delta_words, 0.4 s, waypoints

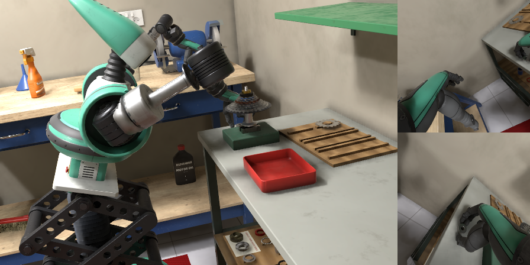R 82 481 1463, 1 100 1, 98 -1 22, 31, tips 15 26 124, 24 72 125, 6 71 125, -10 40 65, -21 39 58. L -40 330 1696, 0 100 -1, -97 0 -23, 96, tips 15 12 123, 21 -106 124, 4 -106 125, -13 -107 122, -28 -104 102. Base. Camera 1315, -4 32 95, 99 12 0

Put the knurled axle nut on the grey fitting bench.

R up 14 tipaway 0 open 31t499478500i500511500m500514501r500500502l500500501 L right 0 B500500500
